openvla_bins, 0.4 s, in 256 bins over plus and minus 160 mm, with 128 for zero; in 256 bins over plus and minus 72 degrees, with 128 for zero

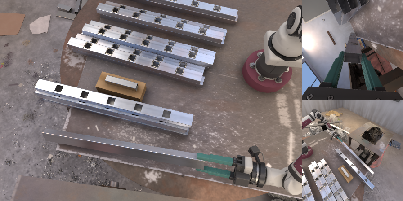R 147 185 688, -95 -13 28, 5 83 56, 40. Camera 815, -3 -40 -92

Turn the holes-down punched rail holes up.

128 128 128 187 136 111 0
